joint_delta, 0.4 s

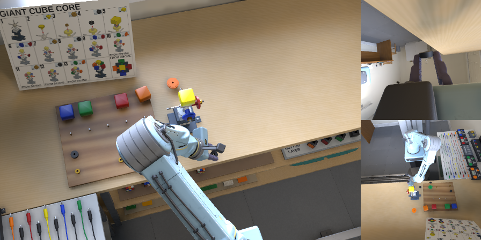R joints -31 60 -29 119 -37 37 -48, 437 -67 50, -23 -68 -70, 96 -27 -5, 23. Torso joints 553. Base. Camera 82 234 1336, 36 -16 -92, -28 -96 6

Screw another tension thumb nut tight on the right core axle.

R736345610505636469178488 B500500500
